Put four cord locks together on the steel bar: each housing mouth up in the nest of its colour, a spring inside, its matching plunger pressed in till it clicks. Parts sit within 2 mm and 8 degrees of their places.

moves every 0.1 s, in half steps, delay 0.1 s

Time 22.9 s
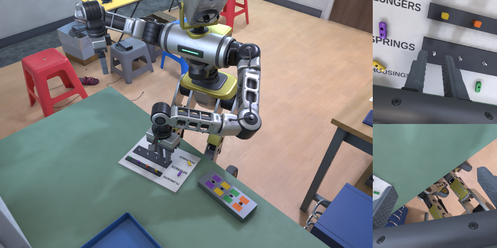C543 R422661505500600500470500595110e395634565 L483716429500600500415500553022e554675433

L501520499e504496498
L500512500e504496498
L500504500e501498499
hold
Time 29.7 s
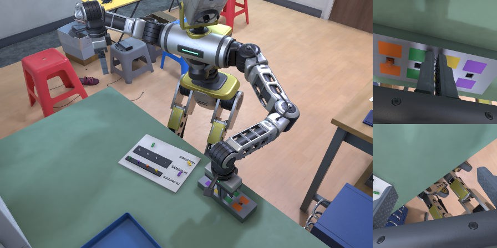C543 R422661505500600500470500595110e396634565 L533714389508599507431500573004e583666432

L500502500
hold
hold
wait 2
L500490500
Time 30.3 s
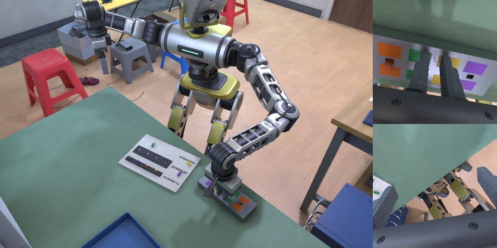C543 R422661505500600500470500595110e396634565 L533715389508599507431500573016e583666432

L503478497
L519468488504500496500
L537466477508500491500
L551480468509500490500
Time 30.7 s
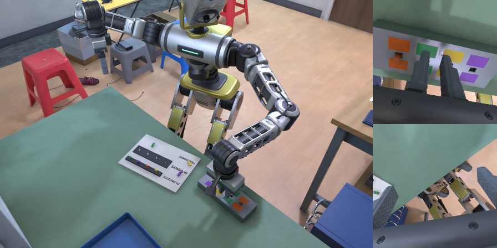C543 R422661505500600500470500595110e396634565 L536710387510599509431500573016e582664432

L556496465509500490500
L543510474507500493500
L522514485504500496500
L508510494
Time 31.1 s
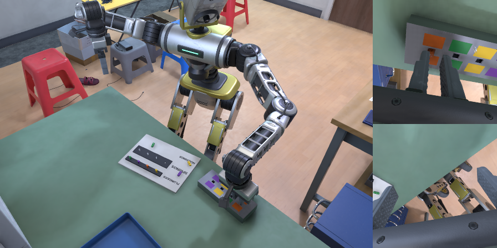C543 R422661505500600500470500595110e396634565 L545709381515598515431500573016e579662431

hold
hold
hold
L500510500
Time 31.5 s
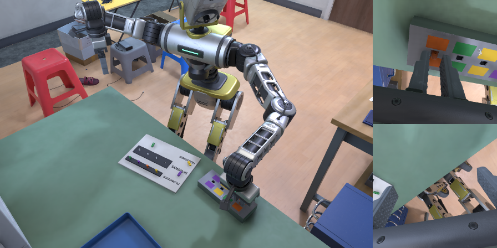C543 R422661505500600500470500595110e396634565 L546710381516598515431500573016e579662431

L500520500
L500522500
L499518499
hold
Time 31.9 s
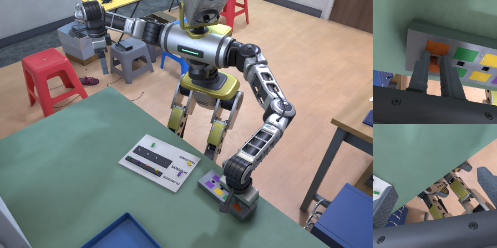C543 R422661505500600500470500595110e396634565 L546714381516598515431500573016e579663431

L500502500
hold
L500500500500500500491
hold
